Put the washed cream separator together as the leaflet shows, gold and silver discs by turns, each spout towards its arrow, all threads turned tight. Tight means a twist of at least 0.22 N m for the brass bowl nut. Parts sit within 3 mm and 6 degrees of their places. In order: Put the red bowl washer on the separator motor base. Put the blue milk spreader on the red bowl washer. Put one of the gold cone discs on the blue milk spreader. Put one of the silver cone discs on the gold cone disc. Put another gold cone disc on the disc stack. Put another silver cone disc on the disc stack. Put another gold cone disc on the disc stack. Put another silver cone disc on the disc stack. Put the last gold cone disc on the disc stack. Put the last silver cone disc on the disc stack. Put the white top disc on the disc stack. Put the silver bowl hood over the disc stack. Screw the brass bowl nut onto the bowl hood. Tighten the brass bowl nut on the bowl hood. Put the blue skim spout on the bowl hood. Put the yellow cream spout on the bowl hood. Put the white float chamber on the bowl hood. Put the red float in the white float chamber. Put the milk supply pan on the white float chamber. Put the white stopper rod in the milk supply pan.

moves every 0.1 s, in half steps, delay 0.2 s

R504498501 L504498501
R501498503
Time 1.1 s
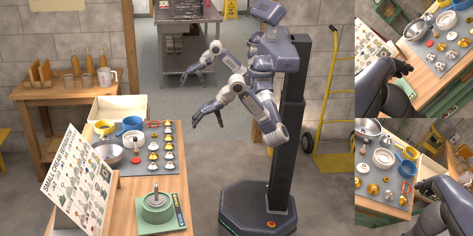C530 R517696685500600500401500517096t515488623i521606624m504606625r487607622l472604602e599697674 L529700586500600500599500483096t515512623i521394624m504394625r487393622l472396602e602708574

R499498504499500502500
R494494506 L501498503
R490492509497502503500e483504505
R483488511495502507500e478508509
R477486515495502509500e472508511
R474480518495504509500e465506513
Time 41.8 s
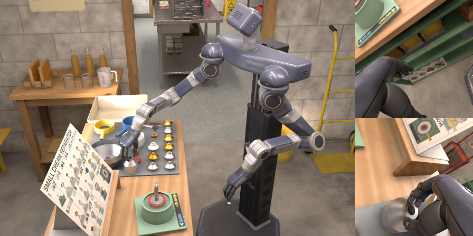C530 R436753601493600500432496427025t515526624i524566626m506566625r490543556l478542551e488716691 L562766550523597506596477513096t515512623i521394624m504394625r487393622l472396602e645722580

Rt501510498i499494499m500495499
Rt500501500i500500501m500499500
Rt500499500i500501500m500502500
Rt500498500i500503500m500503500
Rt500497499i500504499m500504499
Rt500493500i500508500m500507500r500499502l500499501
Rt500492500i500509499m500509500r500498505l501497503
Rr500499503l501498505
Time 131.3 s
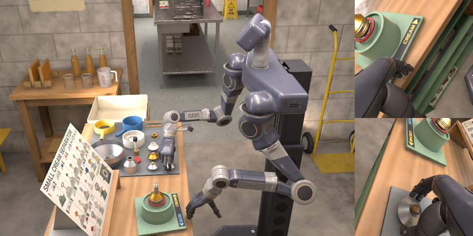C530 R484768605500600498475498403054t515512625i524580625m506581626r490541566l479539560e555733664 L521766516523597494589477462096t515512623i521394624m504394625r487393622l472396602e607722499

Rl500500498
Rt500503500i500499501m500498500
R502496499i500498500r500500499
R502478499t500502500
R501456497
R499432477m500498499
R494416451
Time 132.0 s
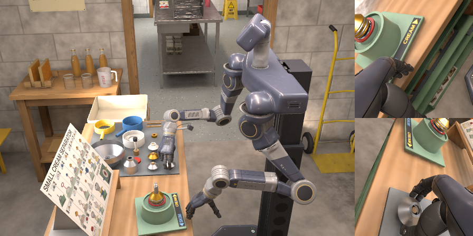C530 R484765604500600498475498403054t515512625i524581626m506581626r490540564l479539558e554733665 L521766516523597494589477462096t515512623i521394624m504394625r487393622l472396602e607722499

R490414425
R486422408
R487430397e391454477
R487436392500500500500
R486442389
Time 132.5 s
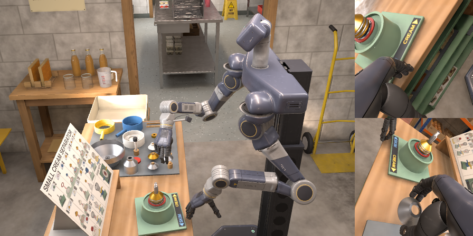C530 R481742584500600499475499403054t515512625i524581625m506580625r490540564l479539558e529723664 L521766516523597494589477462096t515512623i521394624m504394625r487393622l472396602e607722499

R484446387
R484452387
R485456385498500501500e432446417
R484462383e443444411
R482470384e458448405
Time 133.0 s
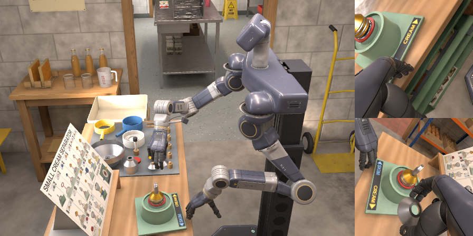C530 R477729556501600499475499403054t515512625i524581625m506580625r490540564l479539558e509712649 L521766515523597494589477462096t515512623i521394624m504394625r487393622l472396602e608722499

R482486388e475456405
R484506400e489468415
R490526440
R496538480
R497530503
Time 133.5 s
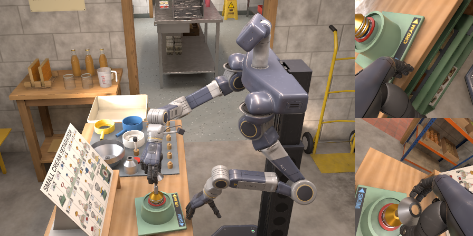C530 R473725526501600499476500403054t515512625i524581625m506580625r490540564l479539558e499698624 L521766515523597494589477462096t515512623i521394624m504394625r487393622l472396602e608722499

R499512504
hold
hold
hold
hold
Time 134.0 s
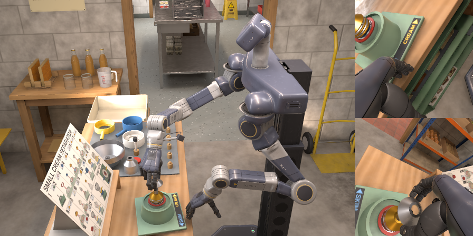C530 R472730525501600499475499403054t515512625i524581625m506580625r490540564l479539558e500700622 L521766516523597494589477462096t515512623i521394624m504394625r487393622l472396602e608722499

R502500506
hold
hold
hold
R501500502499500498500
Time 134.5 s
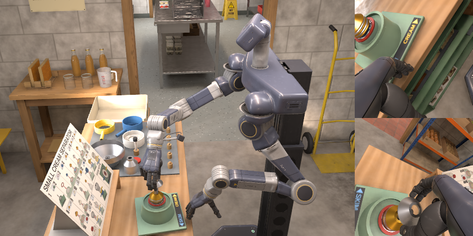C530 R472730525501600499475499403054t515512625i524581625m506580625r490540564l479539558e500700622 L521766515523597494589477462096t515512623i521394624m504394625r487393622l472396602e608722499

R501504502501500497500
R501520504
R501536504
R501550502
R503554501
R503544501
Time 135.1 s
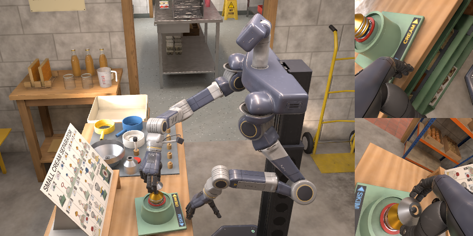C530 R472736525502600499475500403054t515512625i524581625m506580625r490540564l479539558e502703622 L521766515523597494589477462096t515512623i521394624m504394625r487393622l472396602e608722499

R503530503
R503514503
hold
hold
hold
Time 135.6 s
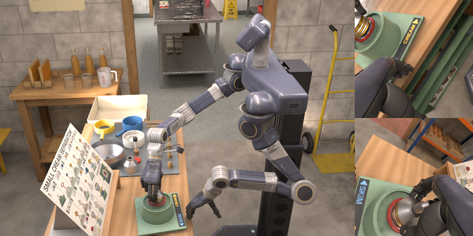C530 R472745525502600499475500403054t515512625i524581625m506580625r490540564l479539558e503707622 L521766515523597494589477462096t515512623i521394624m504394625r487393622l472396602e608722499

hold
hold
R502496499
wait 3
Rt500501500m500499500
Rt500501500m500500501
Rt500498500i500502500m500502500
Rt500497500i500503500m500503500
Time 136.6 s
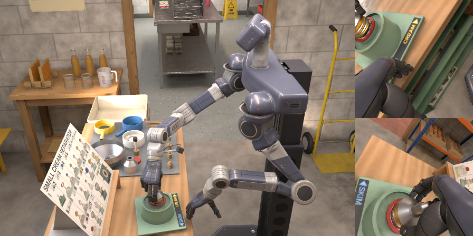C530 R472745525502600499475500403054t515512625i524581625m506580625r490540564l479539558e503706622 L521766515523597494589477462096t515512623i521394624m504394625r487393622l472396602e608722499

Rt500496500i500505500m500504499
Rt500493500i500508500m500508500r500500501l500500501
hold
Rr500500502
Rl501500501
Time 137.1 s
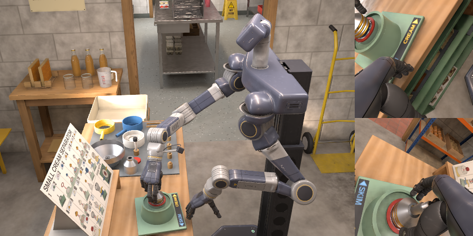C530 R472745525502600499475500403065t515507625i524587626m506586625r490540564l478539558e503706622 L521766515523597494589477462096t515512623i521394624m504394625r487393622l472396602e608722499

hold
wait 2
R501488504
R501468504
R501442504e483472499
R503420503e478462499
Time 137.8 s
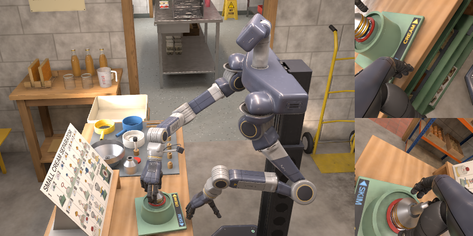C530 R472744525502600499475500403072t515503625i524590626m506590625r490540566l479539559e503706622 L521766515523597494589477462096t515512623i521394624m504394625r487393622l472396602e608722499

R501414527500502500500e480468515
R497424566500506500500e487486549
R492450602500508500500e498506577
R489480620500508500500e513524590
R490504628500508500500e527536594
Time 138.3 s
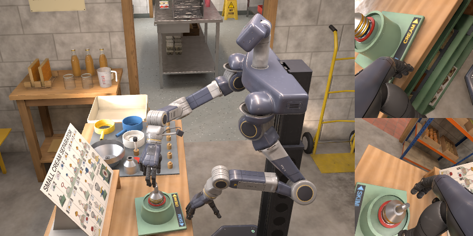C530 R471724534501600499473499404072t515503625i524590626m506590625r490540566l479539559e499700632 L521766515523597494589477462096t515512623i521394624m504394625r487393622l472396602e608722499

R490520628500510500500e539540592
R491530623500510500500e550542587
R491536623500508500500
R490540621502508499500
R489544620502508499500
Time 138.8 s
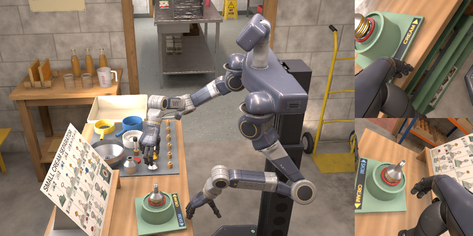C530 R468726564500600498465498406072t515503625i524590626m506590625r490540566l479539559e507709652 L521766516523597494589477462096t515512623i521394624m504394625r487393622l472396602e608722499

R491548617501508502500
R492550614501510502500e574532545
R491554613502510499500e569524536
R491560611502508499500e565524525
R491566604502506499500e561524513
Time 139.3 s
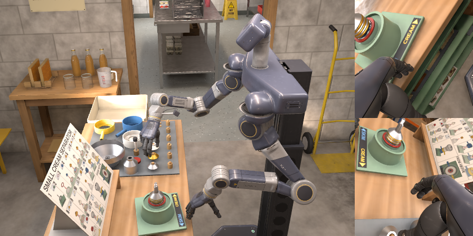C530 R465739597499600498457498410072t515503625i524590626m506590625r490540566l479539559e527720667 L521766516523597494589477462096t515512623i521394624m504394625r487393622l472396602e608722499

R492570597500506500500e552520506
R495570573500506500500e542516501
R499566540
R499558517
R500548506
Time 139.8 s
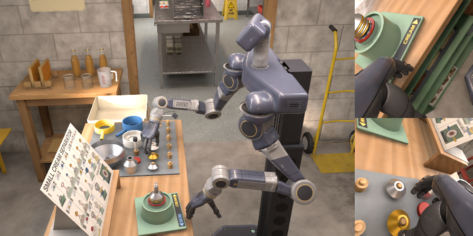C530 R462757623499600497451497413072t515503625i524590626m506590625r490540566l479539559e543726671 L521766516523597494589477462096t515512623i521394624m504394625r487393622l472396602e608722499

R502532499
R502514499
hold
R502498499
hold
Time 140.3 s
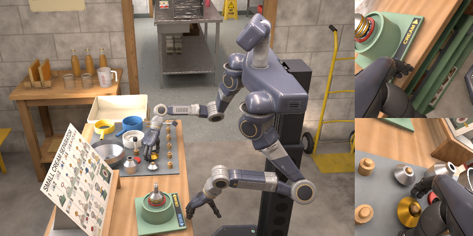C530 R462768625499600498451498413072t515503625i524590626m506590625r490540566l479539559e546729668 L521766516523597494589477462096t515512623i521394624m504394625r487393622l472396602e608722499

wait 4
R501500497t500507500i500492500m500492500
Rt500511500i500489500m500489500
Rt500506500i500495500m500498500
Rm500499500r500500499l500500499
Rt500501500i500500499m500499500
Ri500499500r500500498l500500498
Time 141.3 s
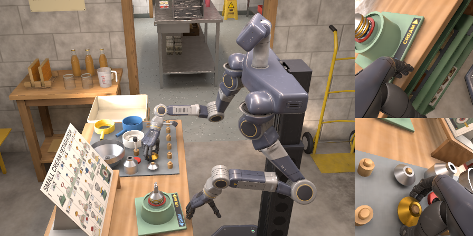C530 R462768625499600498451498413057t515511625i524582626m506583626r490540566l479539559e546729668 L521766516523597494589477462096t515512623i521394624m504394625r487393622l472396602e608722499

Rt500502500i500497500m500497500r500500501l500500501
Ri500499501m500499500r500500501l500500501
Ri500499500r500501500l501500500
Rm500499500r500500499
Rr500500498l500500499
Rt500502500l500500499
R502496499i500499500
R502478499
R503454495
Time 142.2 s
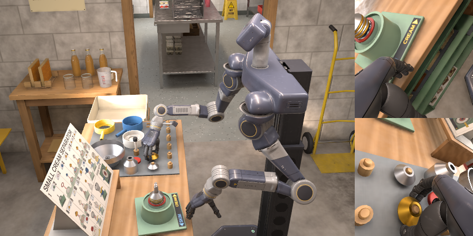C530 R462768625499600498451498413054t515512625i524581625m506581626r490540564l479539558e546729668 L521766516523597494589477462096t515512623i521394624m504394625r487393622l472396602e608722499

R505430471
R508416441502496499500
R509420415502492499500e447476505
R512430397500492500500e440474497
R513438388500492500500
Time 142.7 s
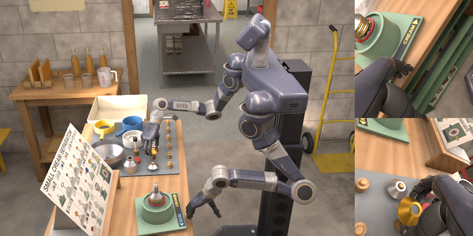C530 R463752616499600499453499412054t515512625i524580625m506581626r490540564l479539558e538725670 L521766516523597494589477462096t515512623i521394624m504394625r487393622l472396602e608722499

R512442384500492500500
R513446382498492501500
R515450381498490501500
R515454381498490501500e427460446
R513458380498492501500e429456437
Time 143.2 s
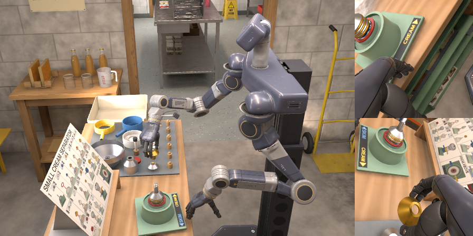C530 R465738588500600499459499409054t515512625i524580625m506581626r490540564l479539558e522718664 L521766516523597494589477462096t515512623i521394624m504394625r487393622l472396602e608722499

R512462378498492501500e437458426
R514466377498492501500e445458417
R516470377498490501500
R516476377498490501500
R515490381500492500500
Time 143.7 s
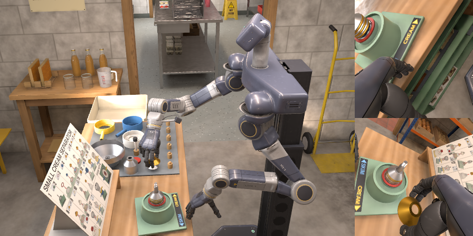C530 R469726551500600499468499405054t515512625i524580625m506581626r490540564l479539558e502705640 L521766515523597494589477462096t515512623i521394624m504394625r487393622l472396602e608722499

R513506392498492501500
R507526432
R503538476499498503500
R500528500e503506503
R501510504
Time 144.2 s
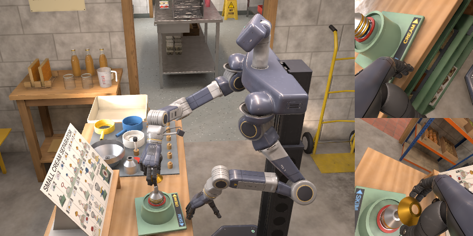C530 R472726525501600499474499403054t515512625i524581625m506581626r490540564l479539558e499699622 L521766515523597494589477462096t515512623i521394624m504394625r487393622l472396602e608722499

hold
hold
hold
hold
R502498506m500498499
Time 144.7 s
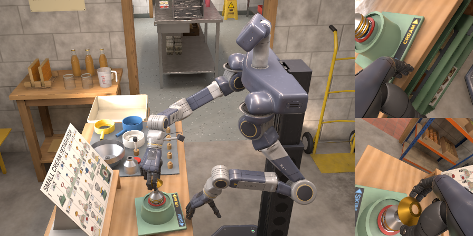C530 R472730525500600499475499403054t515512625i524580625m506581626r490540564l479539558e500700622 L521766515523597494589477462096t515512623i521394624m504394625r487393622l472396602e608722499

hold
R501500504
Rt500503500m500499500
hold
hold
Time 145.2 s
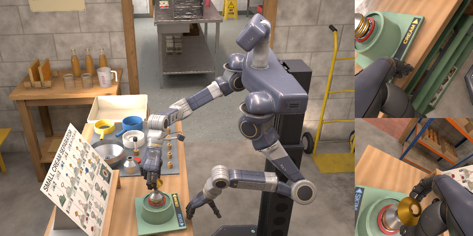C530 R472730525500600499475499403054t515512625i524580625m506580625r490540564l479539558e500700623 L521766515523597494589477462096t515512623i521394624m504394625r487393622l472396602e608722499

R501500504501500496500
R501504504500500494500
R503518501
R503534501499500498500
R503546501
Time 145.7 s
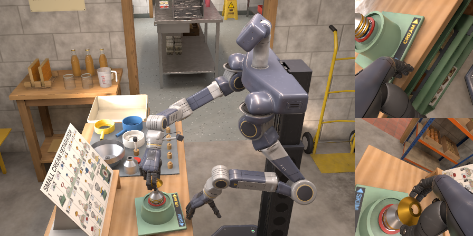C530 R472731525503600499475500403054t515512625i524580625m506581625r490540564l479539558e500700622 L521766515523597494589477462096t515512623i521394624m504394625r487393622l472396602e608722499

R503552501
R503542501
R503528503
hold
hold
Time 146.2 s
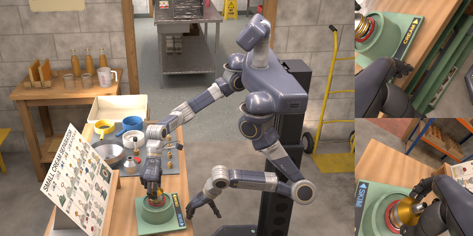C530 R472742525504600499475500403054t515512625i524580625m506581625r490540564l479539558e503705622 L521766515523597494589477462096t515512623i521394624m504394625r487393622l472396602e608722499

R501498502
hold
Rt500502500m500499500
Rt500501500
Rt500499500i500501500m500501500
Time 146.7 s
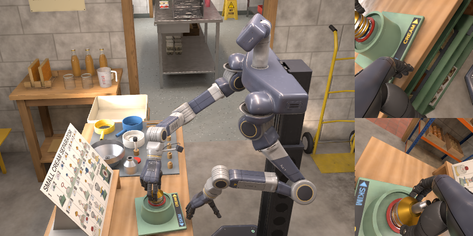C530 R472744525503600499475500403054t515512625i524580625m506581625r490540564l479539558e503706623 L521766515523597494589477462096t515512623i521394624m504394625r487393622l472396602e608722499

Rt500498500i500503500m500502500
Rt500496500i500504500m500504500
Rt500494500i500506500m500506500
Rt500493500i500507500m500508500r500500501l500500501
Rr500500502
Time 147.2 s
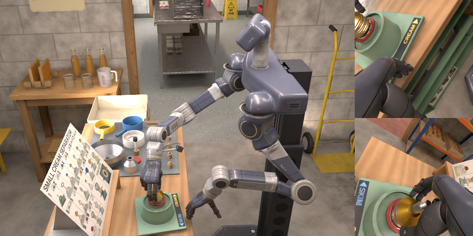C530 R472744525503600499475500403060t515509625i524584625m506584625r490540564l479539558e503706623 L521766515523597494589477462096t515512623i521394624m504394625r487393622l472396602e608722499

Rm500503500l500500502
hold
Rr500500501
hold
R503496501
R503478501
R503458501
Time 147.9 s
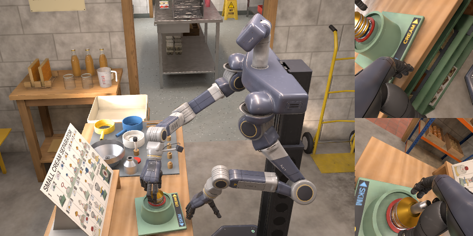C530 R472744525503600499475500403072t515503625i524590625m506590625r490540566l478539560e503706623 L521766515523597494589477462096t515512623i521394624m504394625r487393622l472396602e608722499

R501434504
R500418513e478464505
R496422546
R495438580501500502500
R491470606
